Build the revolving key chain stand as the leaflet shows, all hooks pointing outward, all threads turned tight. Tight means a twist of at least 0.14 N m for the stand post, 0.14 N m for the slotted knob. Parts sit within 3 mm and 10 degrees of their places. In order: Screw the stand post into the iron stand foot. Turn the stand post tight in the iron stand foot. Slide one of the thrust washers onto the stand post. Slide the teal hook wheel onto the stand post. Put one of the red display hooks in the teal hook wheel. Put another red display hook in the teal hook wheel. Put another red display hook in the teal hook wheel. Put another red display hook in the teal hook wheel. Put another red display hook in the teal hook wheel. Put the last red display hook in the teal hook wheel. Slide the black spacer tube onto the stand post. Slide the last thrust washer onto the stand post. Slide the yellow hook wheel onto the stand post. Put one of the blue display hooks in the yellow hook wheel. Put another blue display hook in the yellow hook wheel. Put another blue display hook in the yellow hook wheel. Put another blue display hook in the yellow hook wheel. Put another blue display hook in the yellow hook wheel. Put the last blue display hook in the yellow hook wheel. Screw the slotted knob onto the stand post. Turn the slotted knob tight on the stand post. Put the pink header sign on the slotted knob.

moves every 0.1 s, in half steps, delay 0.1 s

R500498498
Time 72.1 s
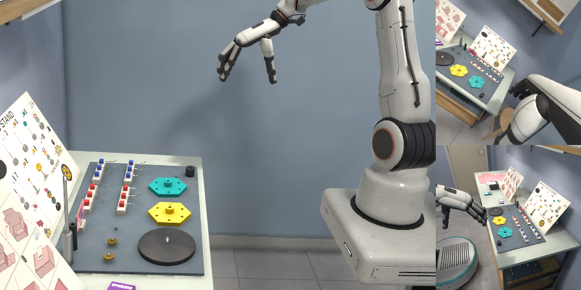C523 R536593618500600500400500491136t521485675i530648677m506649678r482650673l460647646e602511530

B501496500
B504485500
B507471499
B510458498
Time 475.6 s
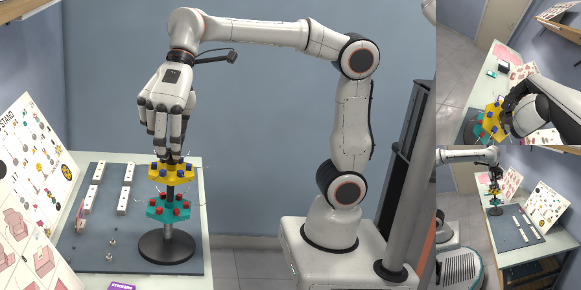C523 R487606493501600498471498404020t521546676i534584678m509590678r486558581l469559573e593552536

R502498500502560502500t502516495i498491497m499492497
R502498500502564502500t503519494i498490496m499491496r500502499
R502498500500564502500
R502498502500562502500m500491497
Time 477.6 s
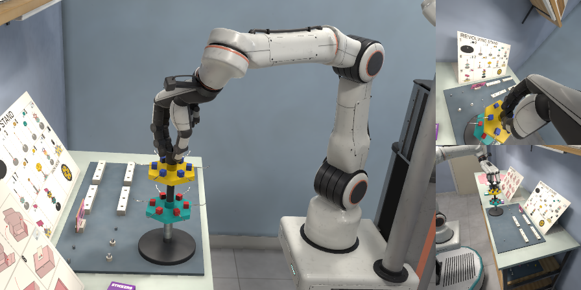C523 R485606491497600501441498581018t517546675i534581677m509591678r486561579l469560572e592552529

R502502502500520498500t510519495i498494498
R504502502500512498500
Rt512519495m499488495
R504502504
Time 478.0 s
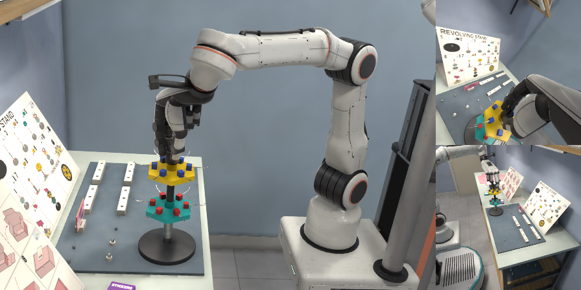C523 R485606491498600501457498590018t516547675i534580677m509592678r486561579l469560572e587553525

hold
Rt512518495
Rt505508498i499497499m500494498
Rt496500500i500501500m500500501
Rt494498500i500502500m500501500
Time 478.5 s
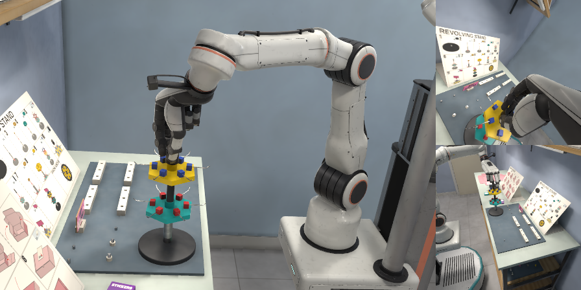C523 R484606491498600502457497590016t523548676i533580677m509591678r486561579l469560572e586554525

Rt495497500i500503500m500502500
Rt497497499i500503500m500502499
Rt498497500i500505501m500503500
Rt499497500i500505501m500503500
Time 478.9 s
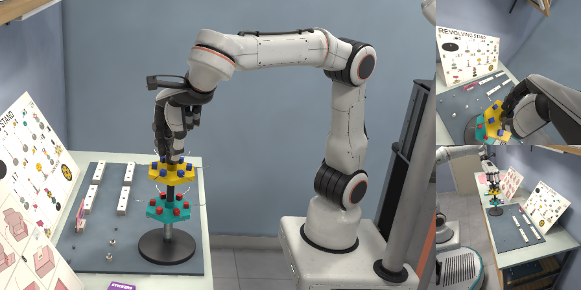C523 R484606491498600502458497591022t518544676i533582677m509594678r486561579l469560572e586554525

Rt499498500m500501500
R502492502m500498500
R500482502m500496500
R500472502i500499499
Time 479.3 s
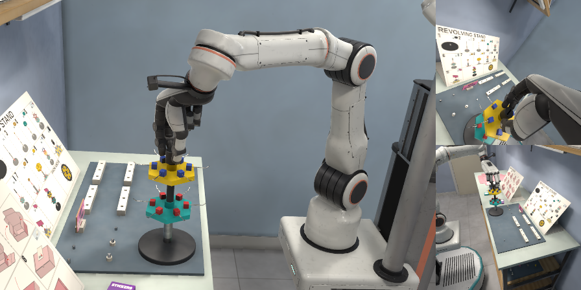C523 R485606492498600502458498591028t517542676i534587678m509596678r486561579l469560572e586554525

R502468504t501500500i500500499r500499501l500499501
R490470501500492500500t502500500i500504500r501497504l500498505
R470476500500482498500t503499501i500506501r501496505
R442490498498472498500t503499501r500498509l501498508
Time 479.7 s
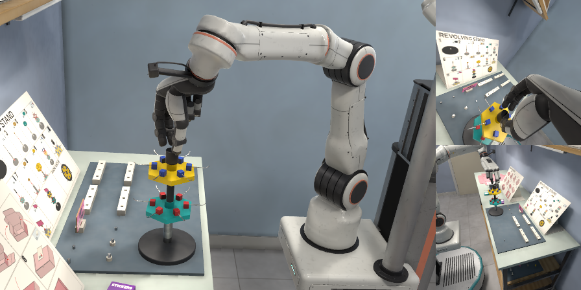C523 R484600491498600501456498590027t517542676i533587677m509593678r486560581l469558573e586554525

R416510497498464500500r499499507l501500505
R400524500498460502500t502500500l500501504
R393530505498460502500t501500500r500500503l500500502
R395532516498460504500r500500503l500500502
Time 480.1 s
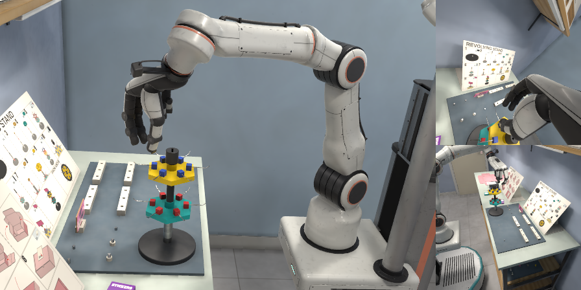C523 R470600491500600501438499578030t520541677i533592678m509593678r486557589l469557581e579556522

R400534528498460504500r500500503
R403536544498460504500l501499501
R410534555496460506500l501499501
R422548555496460506500r500500501
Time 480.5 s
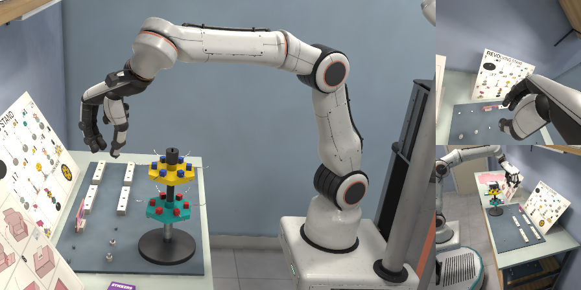C523 R445609496502600501415501553030t521541676i533592678m509593678r486557593l469557583e569559523

R435568552498456504500l501499501
R451588541498456504500
R468598530498456506500
R481606519498458504500
